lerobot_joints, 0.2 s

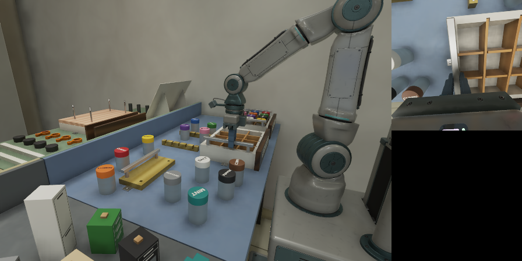R joints -19 -7 -27 135 -4 51 -5, 347 -49 84, 0 0 -100, -1 -100 0, 13. Torso joints 366. Base. Camera 181 673 363, 38 -87 -30, -91 -41 2
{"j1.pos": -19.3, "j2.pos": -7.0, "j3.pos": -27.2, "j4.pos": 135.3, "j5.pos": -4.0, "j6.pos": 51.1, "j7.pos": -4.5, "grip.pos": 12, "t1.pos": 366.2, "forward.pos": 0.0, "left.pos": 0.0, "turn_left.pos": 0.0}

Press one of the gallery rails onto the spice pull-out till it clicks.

{"j1.pos": -19.2, "j2.pos": -7.3, "j3.pos": -27.1, "j4.pos": 135.1, "j5.pos": -4.3, "j6.pos": 51.7, "j7.pos": -4.3, "grip.pos": 0, "t1.pos": 366.4, "forward.pos": 0.0, "left.pos": 0.0, "turn_left.pos": 0.0}
